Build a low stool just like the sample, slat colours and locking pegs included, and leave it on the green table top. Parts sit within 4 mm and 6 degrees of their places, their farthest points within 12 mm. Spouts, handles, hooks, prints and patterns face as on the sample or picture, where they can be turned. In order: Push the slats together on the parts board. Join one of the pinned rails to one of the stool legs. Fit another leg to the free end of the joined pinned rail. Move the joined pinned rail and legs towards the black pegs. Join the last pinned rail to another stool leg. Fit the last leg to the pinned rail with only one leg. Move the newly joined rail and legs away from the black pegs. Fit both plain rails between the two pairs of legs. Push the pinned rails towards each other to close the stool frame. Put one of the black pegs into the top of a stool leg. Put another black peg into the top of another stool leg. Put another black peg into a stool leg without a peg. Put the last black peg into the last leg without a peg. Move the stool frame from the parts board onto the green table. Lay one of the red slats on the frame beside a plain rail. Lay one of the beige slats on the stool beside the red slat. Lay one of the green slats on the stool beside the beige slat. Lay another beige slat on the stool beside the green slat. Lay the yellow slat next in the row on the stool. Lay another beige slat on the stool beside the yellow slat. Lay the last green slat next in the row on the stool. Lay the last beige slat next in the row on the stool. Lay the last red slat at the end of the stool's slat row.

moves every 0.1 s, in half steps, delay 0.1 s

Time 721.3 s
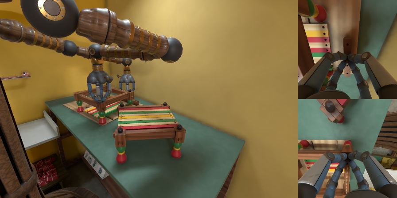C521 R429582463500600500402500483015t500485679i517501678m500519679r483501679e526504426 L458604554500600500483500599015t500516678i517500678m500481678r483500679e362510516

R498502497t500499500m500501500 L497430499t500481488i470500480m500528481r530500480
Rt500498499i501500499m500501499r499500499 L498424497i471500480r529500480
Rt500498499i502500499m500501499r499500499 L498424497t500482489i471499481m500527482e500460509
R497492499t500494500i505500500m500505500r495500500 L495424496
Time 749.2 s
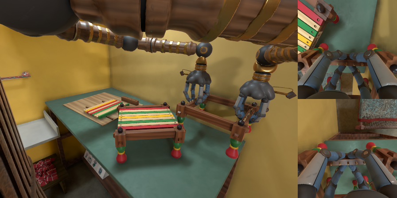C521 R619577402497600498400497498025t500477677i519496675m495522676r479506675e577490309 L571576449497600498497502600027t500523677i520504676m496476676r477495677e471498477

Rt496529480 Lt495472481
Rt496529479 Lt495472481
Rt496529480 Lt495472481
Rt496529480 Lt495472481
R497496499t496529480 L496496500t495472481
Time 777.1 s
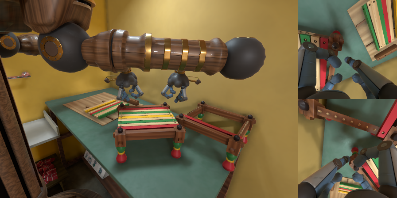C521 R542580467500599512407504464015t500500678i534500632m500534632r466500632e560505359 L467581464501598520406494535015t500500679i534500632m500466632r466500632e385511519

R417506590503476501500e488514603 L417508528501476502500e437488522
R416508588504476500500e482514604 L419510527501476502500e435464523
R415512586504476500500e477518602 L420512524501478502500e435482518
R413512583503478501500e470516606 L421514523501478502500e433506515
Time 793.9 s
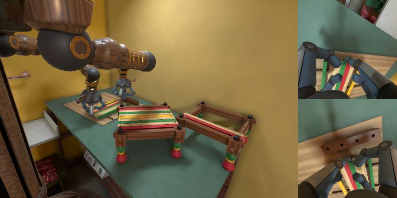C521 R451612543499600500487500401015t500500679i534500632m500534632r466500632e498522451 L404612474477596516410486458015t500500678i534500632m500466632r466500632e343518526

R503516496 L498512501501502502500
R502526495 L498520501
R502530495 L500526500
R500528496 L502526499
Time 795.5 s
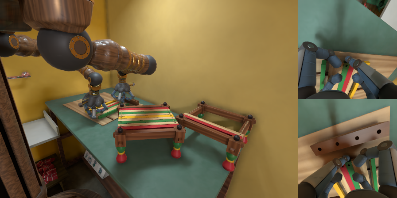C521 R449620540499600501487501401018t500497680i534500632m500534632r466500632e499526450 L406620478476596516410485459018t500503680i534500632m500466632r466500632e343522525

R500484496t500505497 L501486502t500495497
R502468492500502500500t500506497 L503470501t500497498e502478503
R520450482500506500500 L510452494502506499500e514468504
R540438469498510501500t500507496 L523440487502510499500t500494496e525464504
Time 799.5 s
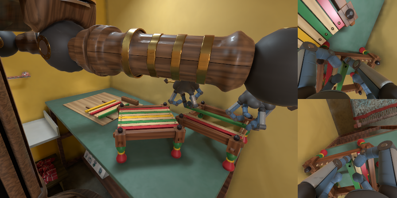C521 R614583389501600501404500526015t500500679i534500632m500534632r466500632e549505306 L558582442518596522470484594015t500500679i534500632m500466632r466500632e446504462

R492516507e503510510 L500516491
hold
R493498504
hold
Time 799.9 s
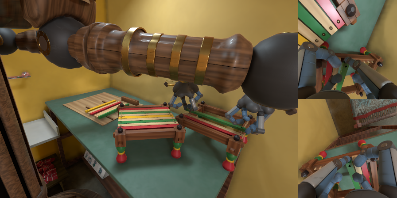C521 R614585389501600501404501526015t500500678i534500632m500534632r466500632e549506306 L558584442520596522471485594015t500500679i534500632m500466632r466500632e445505462

hold
hold
Lt500490494
R492500507t500510494 L500500491
R494506506 L500506488
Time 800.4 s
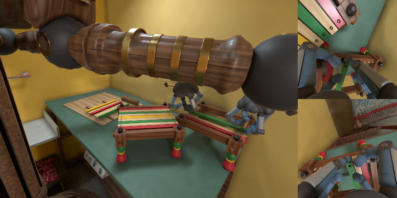C521 R614585389501600501404501526015t500500678i534500632m500534632r466500632e549506306 L558584442520596521471485594015t500500679i534500632m500466632r466500632e445505462

R497510506 L500510488
R497510506 L502510492
R495508507 L503508494
R492508507 L501508493
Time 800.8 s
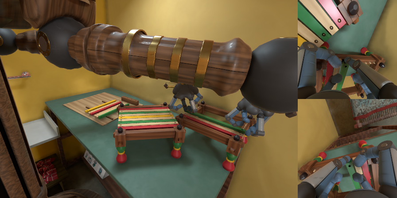C521 R614588390501600501404501526015t500500679i534500632m500534632r466500632e549507306 L558587442520596521471485594015t500500679i534500632m500466632r466500632e446506462

R492506507 L500506491
hold
hold
hold
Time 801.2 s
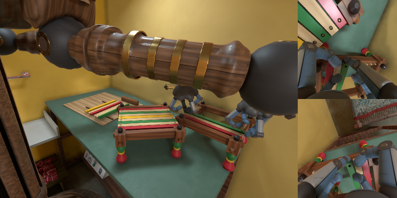C521 R614589390501600501404501526015t500500679i534500632m500534632r466500632e549508307 L558588442520596521471485594015t500500679i534500632m500466632r466500632e446507461

R493502504 L501502493
R498504501 L495504496t500491494
R509504491 L485504506
R518498483 L477500515t500492495
R517486481t500503498 L475488516500500500500t500495497
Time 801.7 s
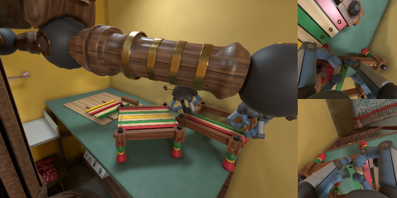C521 R616590388501600501403500526007t500508674i534500632m500534632r466500632e549509306 L556589443520596521471485595008t500493674i534500632m500466632r466500632e444508466

R510478485t500494504 L482478512t500505503
R496470497t500491505e503484505 L496470497t500508505
R484466511t500492504e504482507 L510466485t500508505
R469478526t500496502e508490514 L526476469
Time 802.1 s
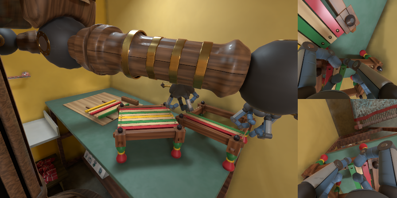C521 R618585387501600502403500526012t500502677i534500632m500534632r466500632e549505306 L555584445520596521471485595012t500497677i534500632m500466632r466500632e443504466

R460494536 L535494464
R472506525 L523508476
R490512506 L504516491
R496516500 L496518500
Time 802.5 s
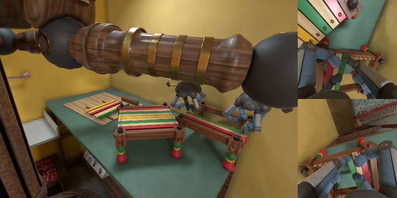C521 R612585392501600501403501526014t500500678i534500632m500534632r466500632e550506307 L561584439519596521471485595015t500500678i534500632m500466632r466500632e448506457

R496518500 L496516500e503508489
R496520500 L497516499
Rt500498502 Lt500503501
Rt500497502 L498516497t500503502
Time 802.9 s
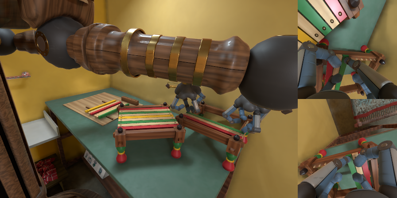C521 R612585392502600501403501526013t500502677i534500632m500534632r466500632e550507307 L561585439521595522471485594013t500498677i534500632m500466632r466500632e448506457

Lt500504502
R492516502t500497502 L498514497
R492504502t500494503 L496502497t500505503
R491490505498500501500t500495502 L493486499497500499500
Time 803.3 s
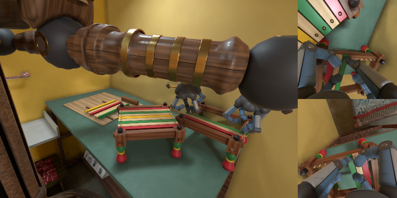C521 R612585392502600501403501526012t500503678i534500632m500534632r466500632e550507307 L561585439520595522471485594014t500499678i534500632m500466632r466500632e448506457

R482468517499494498500t500492504e505480509 L472464507499494498500
R464450534502488499500t500497501e507470512 L443450513499488498500t500501500
R442460555502482499500t500502499 L410464520499482498500t500498499e462472576
R428486572500476500500 L388488528500476500500t500498499e453482581
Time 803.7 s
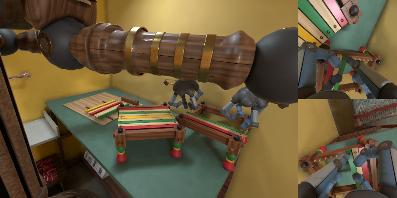C521 R607579398502600501402501520018t500497680i534500632m500534632r466500632e551501309 L553578441520595522465486593017t500502680i534500632m500466632r466500632e441500471

R424502581500474500500 L380502530501472502500t500498499e446496580
R423506584501474502500t500501499 L381506530499470503500
R421504585503474501500 L381504525499470503500e446496564
R420502586503472501500 L381504525499470503500e446496560
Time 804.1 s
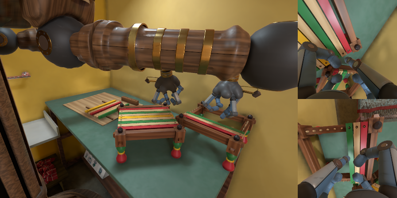C521 R591579417502600502400502500015t500500679i534500632m500534632r466500632e554502318 L527579448516595526446486583015t500500679i534500632m500466632r466500632e428499489

R416500588502472499500 L383502524501470502500
R414502589502474499500 L385504523502470503500e450500546
R416502588501474502500e515512576 L389504523500472504500e452498541
R415500586501474502500e513504580 L394504523500472504500e449500540
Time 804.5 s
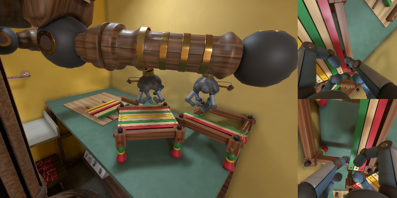C521 R572580437502600503402502479015t500500678i534500632m500534632r466500632e558504333 L502580453510595530429486569015t500500679i534500632m500466632r466500632e415498502

R415500586503476501500e509506582 L397504521499472503500e449504535
R414504584503476501500e507512586 L398506518499472503500e449510535
R413502585503476501500e504510589 L402504518502472503500e456508532
R413502585503476501500e499510597 L404504517502472503500e457506529
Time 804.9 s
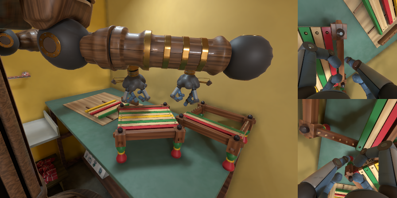C521 R554581456501600504408502460015t500500678i534500632m500534632r466500632e560504352 L479580458504595531416486553015t500500679i534500632m500466632r466500632e403499510

R412506584503476501500e495512597 L409508517501474502500e452510529
R411508582503476501500e489512600 L411508517501474502500e453510526
R411510582503476501500e486512597 L415512515499474503500e453510526
R412512581503476501500 L417514516499474503500e453506522
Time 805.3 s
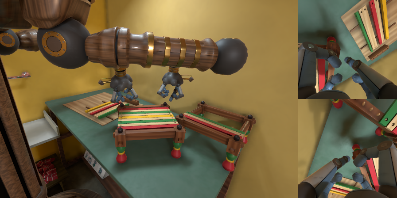C521 R534583475499600504417502444015t500500678i534500632m500534632r466500632e558506374 L460582462497595532407485535015t500500679i534500632m500466632r466500632e391500516

R410516577502478499500 L420518517501474502500e459478516
R409518576502478499500 L422520516501476502500e457472517
R409522576503478501500 L425522514499476503500e452496517
R409524576503478501500 L428526515499476503500
